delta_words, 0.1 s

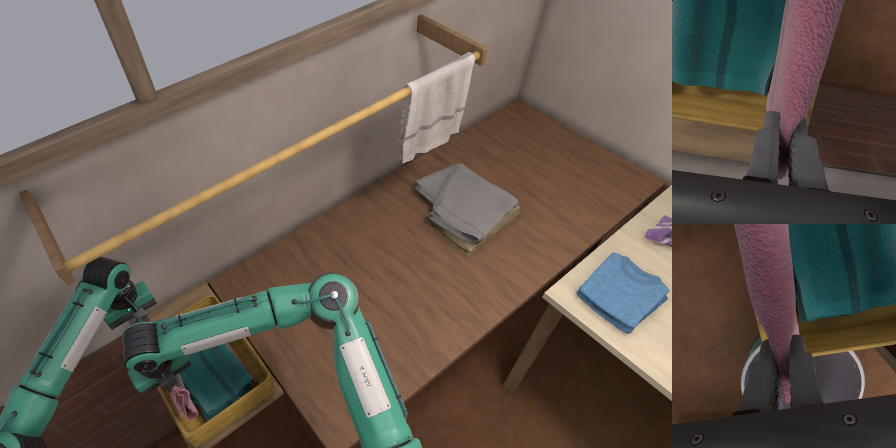R -410 1040 428, -5 100 5, 79 1 61, 9. L -516 1042 574, 4 100 -5, -79 0 -61, 8. Base. Camera 1258, -3 76 65, 100 4 0

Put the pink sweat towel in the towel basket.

R down 19 tipaway 0 close 4 L left 1 down 19 near 1 tipaway 0 close 3 B500500500
